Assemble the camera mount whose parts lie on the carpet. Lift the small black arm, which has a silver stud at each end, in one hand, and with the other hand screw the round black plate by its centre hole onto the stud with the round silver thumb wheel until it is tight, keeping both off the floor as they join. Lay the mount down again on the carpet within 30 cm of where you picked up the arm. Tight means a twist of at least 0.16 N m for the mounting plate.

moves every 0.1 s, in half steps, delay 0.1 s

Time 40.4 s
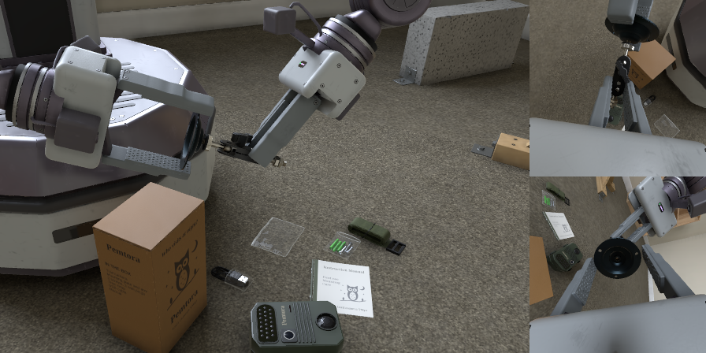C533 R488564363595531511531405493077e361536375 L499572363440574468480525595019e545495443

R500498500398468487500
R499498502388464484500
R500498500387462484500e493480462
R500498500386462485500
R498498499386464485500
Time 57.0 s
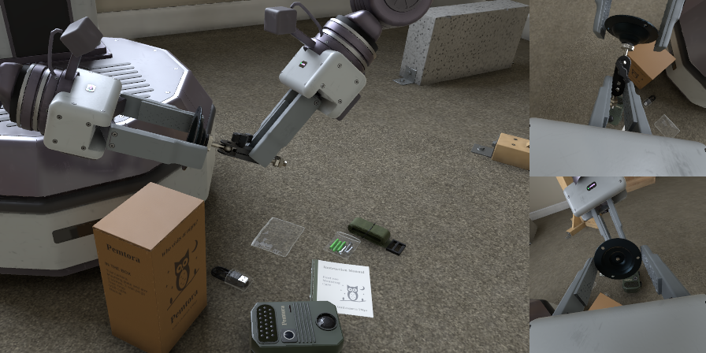C533 R488564363595530512514493401070e366514343 L499572363440573469480525595019e545495443

hold
R498498499500500500494
R500498500523508504500
R500498500564522509500
R500498500600534512500
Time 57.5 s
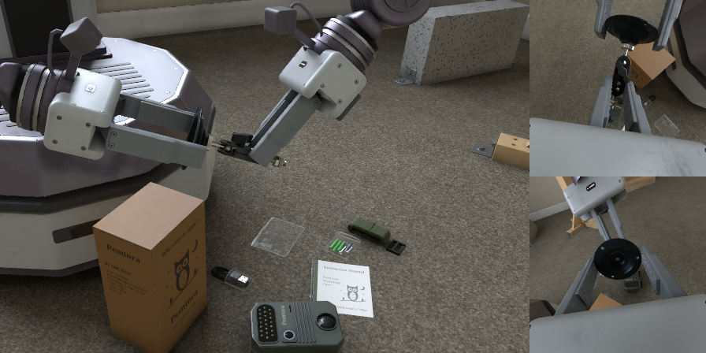C533 R488564363595530512513497401069e365514344 L499572363440573468480525595019e545495443

R498498499614538515500
R498498499616538515500
R499498502618538516500
R499498502617538514500
R499498502617538514500
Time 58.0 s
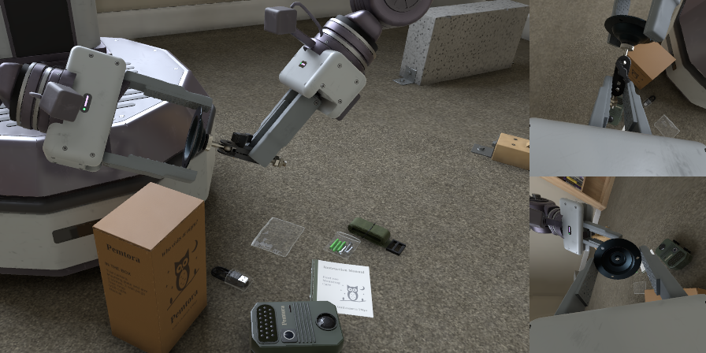C533 R488564363594531511482576437069e362519349 L499572363440573468480524595019e545496443

R500498500619538514500e493516521
R500498500619538514500
R499498502619538514500
R497498501617538514500
R498496499617538514500
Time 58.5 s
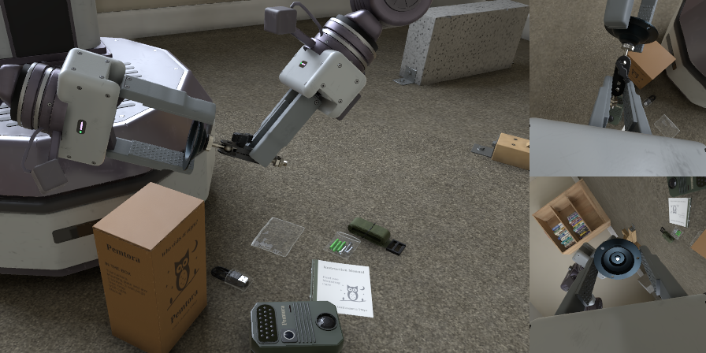C533 R489564363594531511467588534069e360523355 L499572363440573468480524595019e545495443

R498498499617538514500
R500498500619538514500e498518523
R500498500617538514500
R498498499616538515500
R497498501616538515500
